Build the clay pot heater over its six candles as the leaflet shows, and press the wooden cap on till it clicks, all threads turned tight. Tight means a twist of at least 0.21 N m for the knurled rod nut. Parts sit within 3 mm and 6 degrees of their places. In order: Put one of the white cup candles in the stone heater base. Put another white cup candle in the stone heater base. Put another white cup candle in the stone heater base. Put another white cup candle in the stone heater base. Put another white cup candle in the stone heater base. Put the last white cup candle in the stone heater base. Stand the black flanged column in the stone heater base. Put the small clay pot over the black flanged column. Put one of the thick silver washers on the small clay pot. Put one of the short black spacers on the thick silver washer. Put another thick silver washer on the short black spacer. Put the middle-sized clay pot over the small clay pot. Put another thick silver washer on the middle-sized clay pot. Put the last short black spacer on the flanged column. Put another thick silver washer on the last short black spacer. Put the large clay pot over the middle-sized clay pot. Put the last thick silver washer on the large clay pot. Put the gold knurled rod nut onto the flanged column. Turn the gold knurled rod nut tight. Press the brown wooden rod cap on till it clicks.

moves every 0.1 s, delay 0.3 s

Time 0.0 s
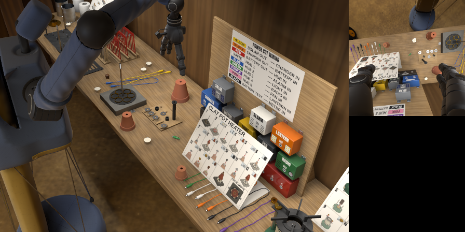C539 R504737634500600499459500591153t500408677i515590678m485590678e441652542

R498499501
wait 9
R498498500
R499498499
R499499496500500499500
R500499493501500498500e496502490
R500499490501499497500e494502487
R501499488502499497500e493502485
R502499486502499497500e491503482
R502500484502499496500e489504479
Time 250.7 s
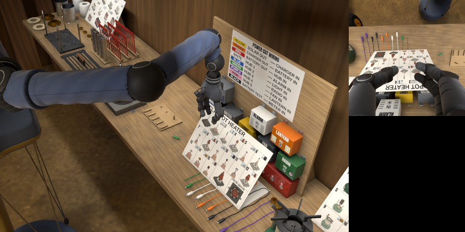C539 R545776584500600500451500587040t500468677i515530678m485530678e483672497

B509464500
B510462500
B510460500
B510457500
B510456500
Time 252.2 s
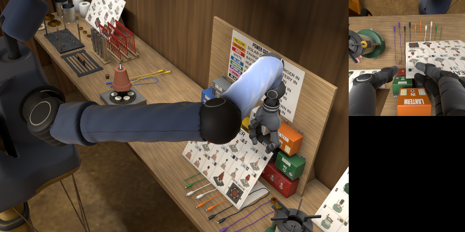C539 R596776540500600500451500587040t500468677i515530678m485530678e534671453

B508467500
B507471500
B506475500
B505478500
B504482500
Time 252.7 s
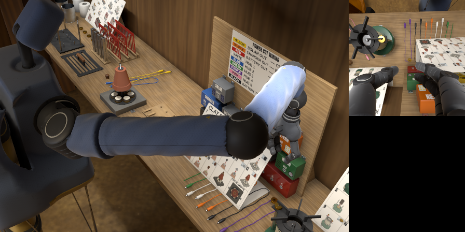C539 R610776527500600500451500587040t500468677i515530678m485530678e548671440

B503486500
B502491500
B501495500
hold
hold
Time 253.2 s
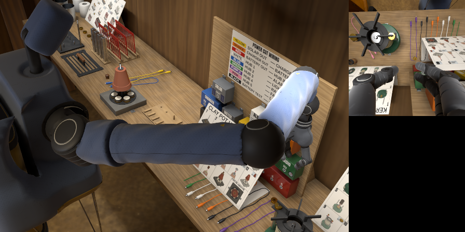C539 R617776521500600500451500587040t500468677i515530678m485530678e555671434

hold
hold
hold
R500504502
R502510505
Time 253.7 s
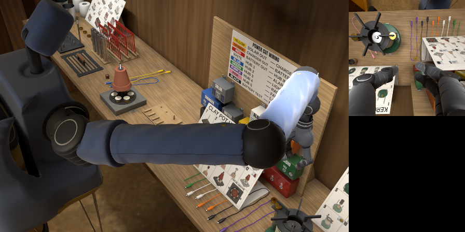C539 R617776521500600500451500587040t500468677i515530678m485530678e555671434

R505517508
R507523510
R509530512
R510534512e511515520
R509536511e510515518
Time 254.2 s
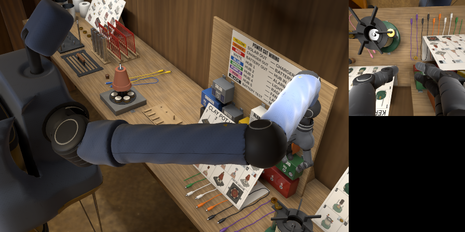C539 R619783524499600500451500587040t500468677i515530678m485530678e558675438

R507537509
R504538507
R501538505
R499539504
R498539505
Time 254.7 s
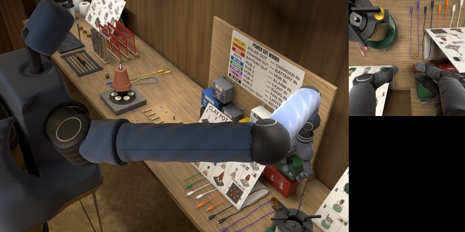C539 R625804529499600499451500587040t500468677i515530678m485530678e563683447

R495539508e507531507
R492537510
R490537512
R489535514
R489534514
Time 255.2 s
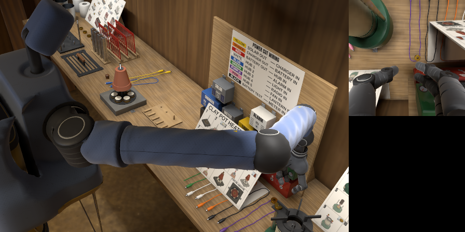C539 R624826533499600500451500587040t500468677i515530678m485530678e566696451

R489531513
R490526512
R492519510e503512513
R494512507
R495507504
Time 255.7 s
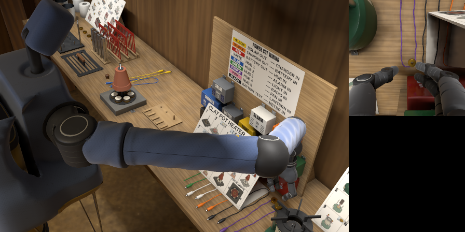C539 R619844540500600499451500587040t500468677i515530678m485530678e569706458

hold
hold
hold
hold
R499506501
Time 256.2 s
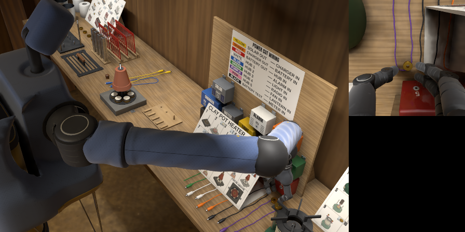C539 R617848542500600500451500587040t500468677i515530678m485530678e569708460

R499513502
R498516502
R498514501
R498511499
R498507500
R498503500
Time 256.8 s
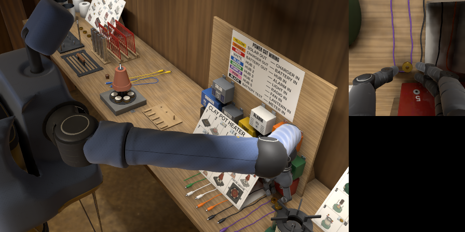C539 R617854542500600500451500587040t500468677i515530678m485530678e569712462

hold
hold
Rt500504500i500497500m500497500
Rt500505500i500496500m500496500
Rt500505500m500496500
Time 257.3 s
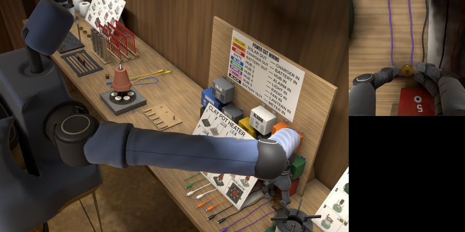C539 R617857542500600500451500587040t500468677i515530678m485530678e570713463

Rt500505500i500496500m500496500
Rt500505500i500496500m500496500
Rt500505500i500496500m500496500
Rt500505500i500496500m500496500
Rt500505500i500496500m500496500
Rt500505500i500496501m500496501
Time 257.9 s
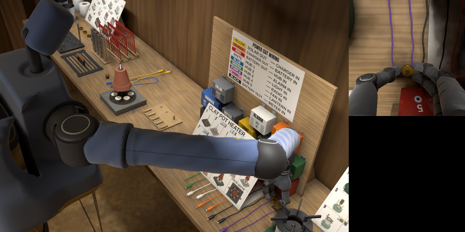C539 R617857542500600500451500587027t500475677i515524678m485524678e570713463

Rt500500499i500499500m500501500
Rt500508497i500496498m500495498
Rt500515494i500490496m500490496
Rt500520492i500486495m500486495
R499496500m500486495
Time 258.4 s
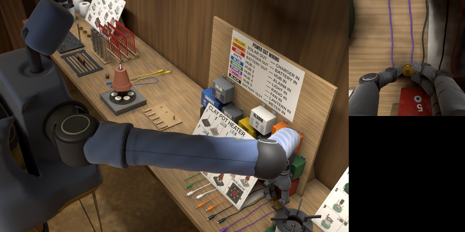C539 R617857542500600500451500587021t500478677i515521678m485521678e570713463

R499493500i500486495
R498490500m500486495
R498488500e500494502
R499482500
R501474498
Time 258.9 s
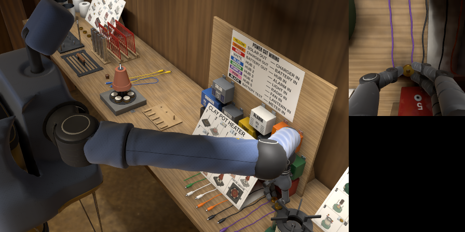C539 R617856542500600500451500587018t500480676i515521678m485520678e569713462

R504464492
R508458486
R511452482e496478487
R511449482
R510446483
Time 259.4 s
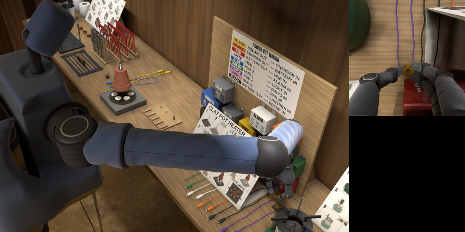C539 R620841539500600500451500587018t500480676i515521678m485520678e568704456

R507446485
R503444490e494476492
R498443494e494475495
R494442497e494476495
R489443497e493478493
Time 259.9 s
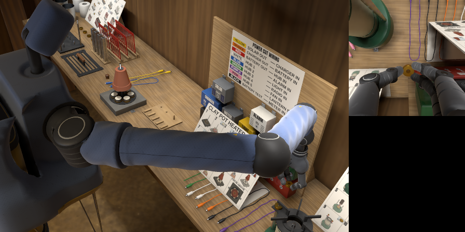C539 R625813530500600501451499587018t500480676i515521678m485520678e564691446

R483445497e492479491
R476449499499499501500e492480492
R470459507499493501500e491471499
R465470516499487500500e493472506
R461479524499483500500e497482509
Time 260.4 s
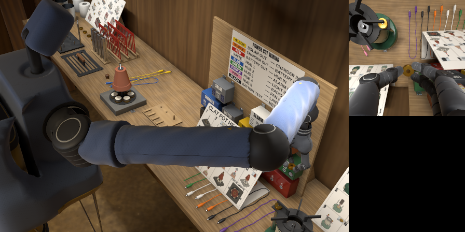C539 R618784528500600501450500587018t500480676i515521678m485520678e559678439

R460486527499481501500e500489512
R461490528499481501500e501491514
R460490529500481501500e501491515
R461490529500481501500e498483517
R461491530500480501500e496476522
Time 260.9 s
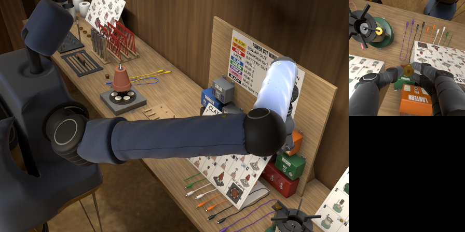C539 R599774540501600500426501568018t500480676i515521678m485520678e556667443

R463495534500480501500e499481526
R466499536500481501500e503491529
R469502538500481501500e504495531
R470504539500481501500e504496533
R470504539501481500500e503497534
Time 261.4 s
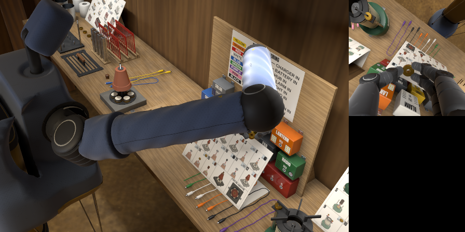C539 R580771557501600500407501537018t500480676i515521678m485520678e556657456

R470503539501481500500e502497534
R470502538501481500500e501496535
R470502538500481500500
R470503538500481500500e503505537
R470504539501481501500e503509535
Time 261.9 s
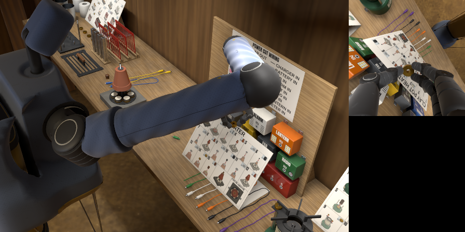C539 R565774578500600500400500502018t500480676i515521678m485520678e556653476

R470503539501480501500t500516494i500485495m500485495
R470503537500481500500
R471502537500482500500
R473502535501483500500
R477502529501486500500e495500528
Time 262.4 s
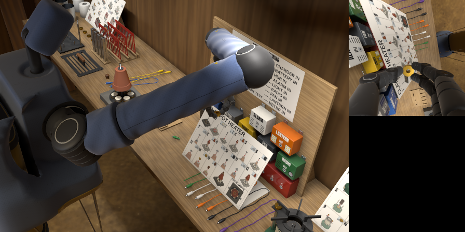C539 R549777599500600499406500467018t500480676i515520677m485520677e555653497

R481502522501489500500e495499523
R487500515501492500500
R491500509500495500500
R496499504500498500500
hold
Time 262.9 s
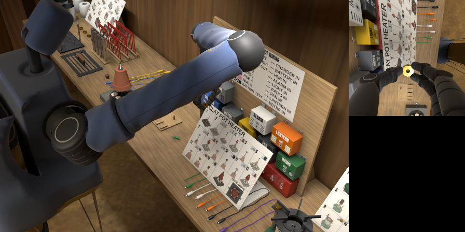C539 R539778613500600500417500445018t500479676i515520677m485520677e552652512

hold
hold
B500501500
B499506500
B498514500
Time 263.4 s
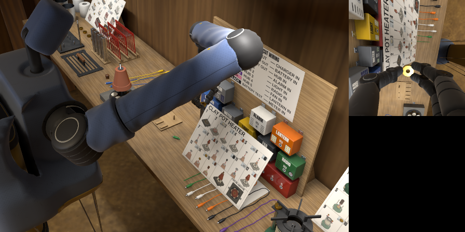C539 R538778614500600500418500443018t500479676i515520677m485520677e552652513

R496498502 B497521500
B495528499
B494535499
B493542500
B493547500
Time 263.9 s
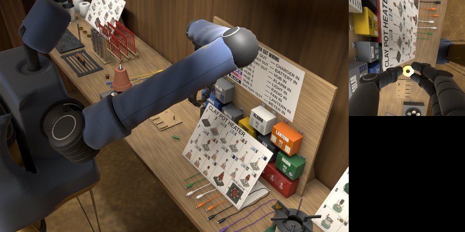C539 R532778620500600500418500443018t500479676i515520677m485520677e545652520

B492553500
B491558500
B490562500
B489565500
B489568500
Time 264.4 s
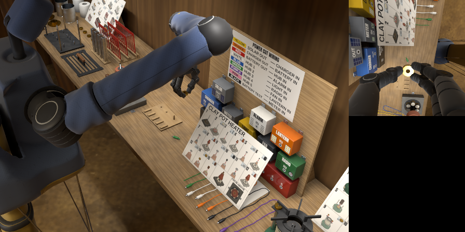C539 R513778639500600500418500443018t500479676i515520677m485520677e527652539

B489570500
B488572500
B488573500
B489571500
B489571500
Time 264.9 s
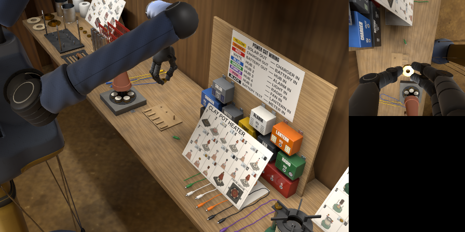C539 R487778666500600500418500443018t500479676i515520677m485520677e501652566

B489568499
B490565499
B490563500
B490558500
B491553500
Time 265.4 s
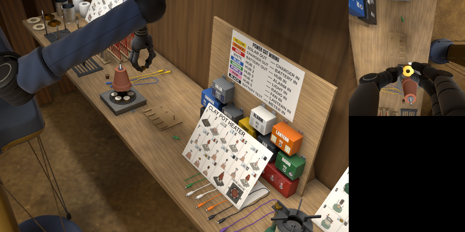C539 R461778693500600500417500444018t500479676i515520677m485520677e475652592

B493548500
B494543500
B494535500
B495528500
B496522500
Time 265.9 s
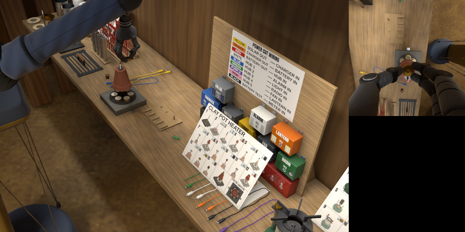C539 R442778713500600500417500444018t500479676i515520677m485520677e455652612

B498515500
B499507500
hold
hold
hold
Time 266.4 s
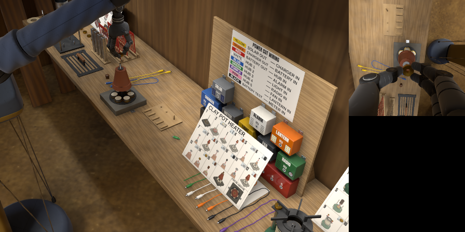C539 R434778720500600500417500444018t500479676i515520677m485520677e448652619

hold
hold
hold
hold
hold
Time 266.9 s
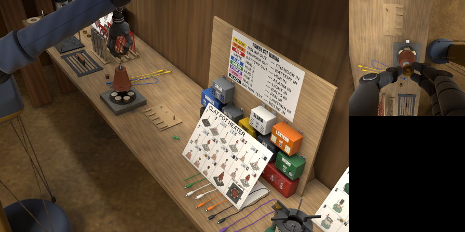C539 R434778720500600500417500444018t500479676i515520677m485520677e448652620

R496504505
R492510511
R489515516
R488517518
R489513515
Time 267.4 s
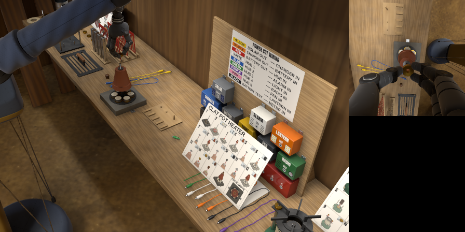C539 R433780722500600500417500444018t500479676i515520677m485520677e448654623

R493507509
R496502503
hold
R498499500
R498499501
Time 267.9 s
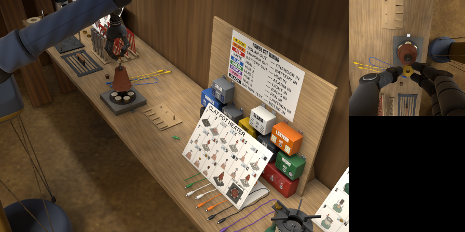C539 R430787729500600500417500444018t500479676i515520677m485520677e448658630

hold
hold
R498498501
R497498501
hold
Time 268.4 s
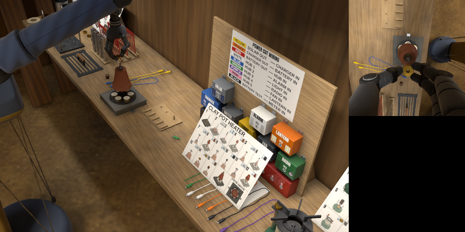C539 R430787729500600500417500444018t500479676i515520677m485520677e448658630

hold
hold
R504501493500499500500
R509504486
R507508488e505505491
R502509496
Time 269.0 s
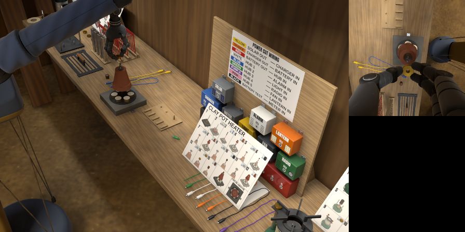C539 R430787728500600500418500443018t500479676i515520677m485520677e448658629

R498507501
R497505502
R498505500
R499506499
R499504499
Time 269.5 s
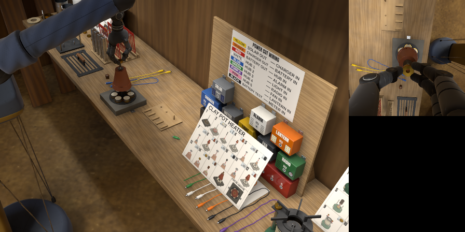C539 R432792725500600500418500443018t500479676i515520677m485520677e449660628

hold
hold
hold
R498502501
R498506501500499500500
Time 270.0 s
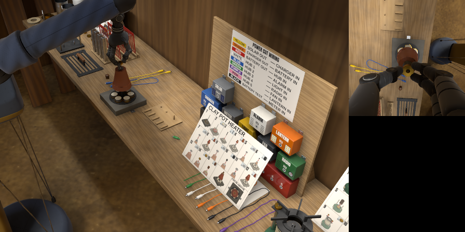C539 R432794725500600500418500443018t500479676i515520677m485520677e450662628

R498505500500494500500i500485494m500486494
R499501500500488500500
R498499500500484500500
R498499501500485500500
R498502501500491500500e499499503
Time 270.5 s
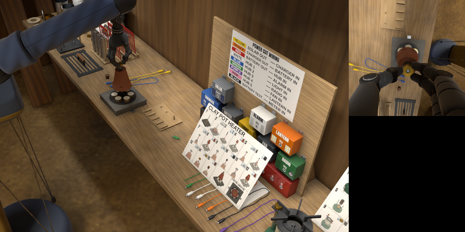C539 R432796725500600500423500436018t500479676i515520677m485519677e450663629

R498505500
R498505500
R499503500500502500500
R499500500500512500500
R499499500500524499500
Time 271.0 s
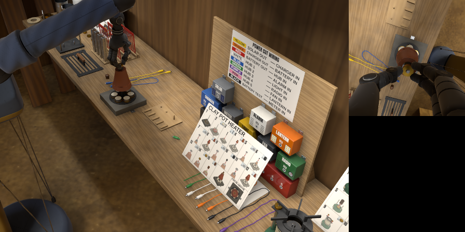C539 R432798725500600500433500425018t500479676i515520677m485519677e450662630

R499499500500536499500e506513497
R499499500501544500500
R498499500501548500500e508517495
R498499500500549500500
R498499500500548500500e506515498
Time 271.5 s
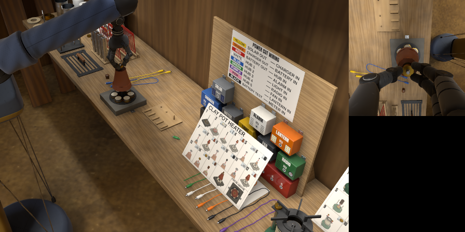C539 R432798725500600500406500467018t500479676i515520677m485519677e452667628

R498499500500548500500
R498499500500549500500
R498499501500548500500e505515498
R497499501500548500500
R497499501500548500500e504514499
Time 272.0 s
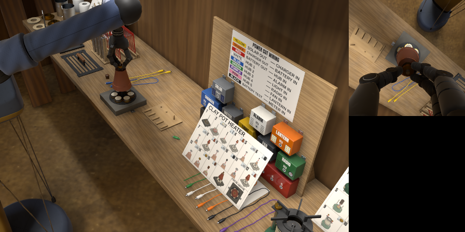C539 R432799724500600500416500554018t500479676i515519677m485519677e456675626

R497499501500548500500
R497498501500548500500e504513498
R497499501501549500500
R497499502501547500500e503510498
R498498502500541500500e497491503
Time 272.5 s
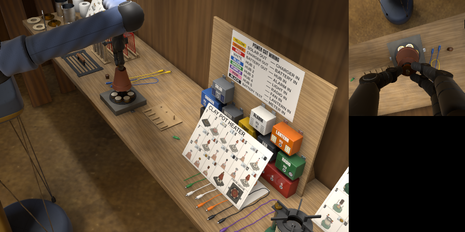C539 R432799724500600500490500600018t500479677i515519677m485519677e458681625

R498499502500533500500e492475505
R498498502500519499500i500487495m500488496
R498498501e498493500
hold
hold
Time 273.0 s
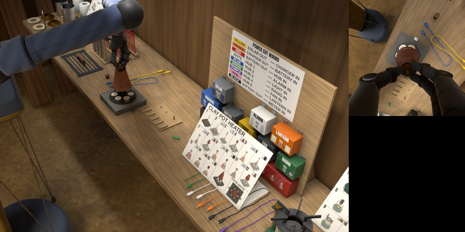C539 R432799724500600500554500584018t500478677i515519677m485519677e456677626

Rt500514495i500490496m500491497
R498499501500497500500t500505499i500497499m500497499
R498499501500490500500t500499500i500501500m500501500
R499499501500483500500t500498500i500502500m500502500
R499499501500471500500t500497500i500503500m500503500e498493500
R499499500500460500500t500497500i500504500m500504500
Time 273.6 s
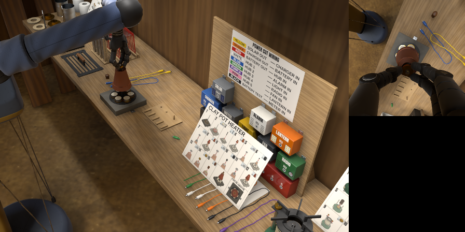C539 R432799724500600500552500585019t500478677i515519677m485519677e456676626

R499498500500454500500t500495499i500505500m500505500e496488501
R499499500500453500500i500504501m500505501
R499499500500452500500t500498500i500503501e495487502
R499499500500451500500
R499498500500451500500e494488504
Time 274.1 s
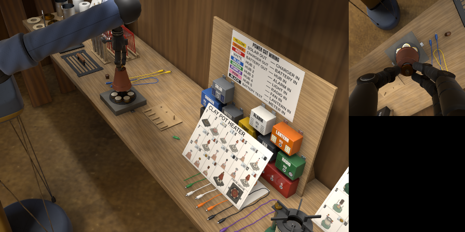C539 R432799724500600500489500599030t500472677i515525677m485524677e454670627

R499498501500452500500i500501500m500501500
R498499501500451500500e492486506
R498499501500451500500
R498498501500451500500
R499499501500451499500e491486507
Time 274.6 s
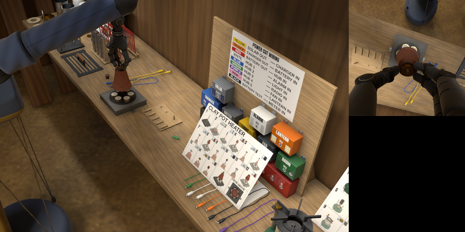C539 R432799724499600500415500552034t500471677i515527678m485527678e450662630

R499499501500449499500
R498498501500449500500e490485508
R498498501500449500500
R498499500500449500500e489486508
R498499500500449500500
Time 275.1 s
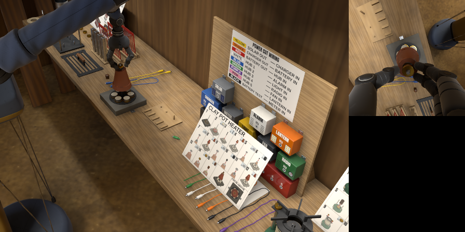C539 R432799725500600500407500462034t500471677i515527678m485527678e444653633

R497498500500449500500
R498498500500449500500e487486510
R498499500500449500500
R498499501500449500500
R498499501500449500500e486487512
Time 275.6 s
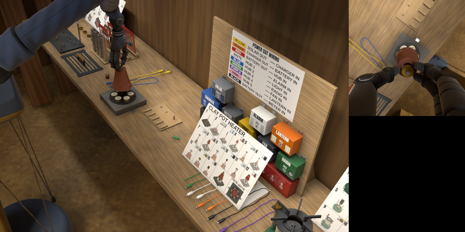C539 R432799725500600500477500403034t500471677i515527678m485527678e437645638

R498499500500449500500
R498498500500449500500
R498499499500449500500e484488513
R498498500500449500500
R497499500500454500500e495498505
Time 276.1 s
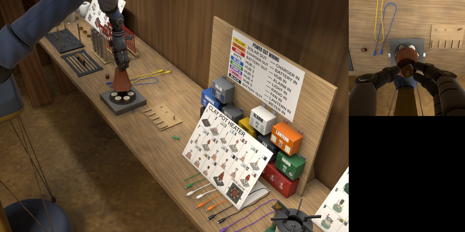C539 R432799725500600500566500425034t500471677i515527678m485527678e429636643

R498499499500461500500e513512492
R500499499500474500500e518515489
R500499499500489500500
hold
hold
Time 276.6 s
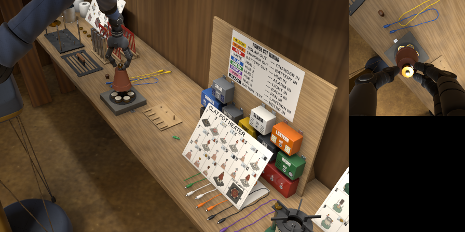C539 R431799725500600500600500498034t500471677i515527678m485527678e428635643

hold
R498498500500500500500
R499499500t500506500i500495500m500495500
R499499500500501500500e507508498
R499499500t500506500i500495500m500495500e510511496
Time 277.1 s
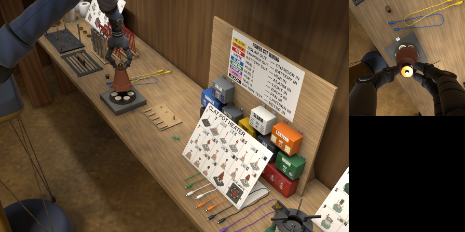C539 R431799725500600500600500503034t500471677i515527678m485527678e428636643

R499499500500502500500t500506500i500495500m500495500e511512495
R498499501500502500500t500501499i500495500m500495500e511512496
R498499501500502499500i500495500m500495500e511512496
R499499501500505499500t500503499i500499500m500499500e513515494
R498499501500512500500t500509498i500498499m500497499e520524489
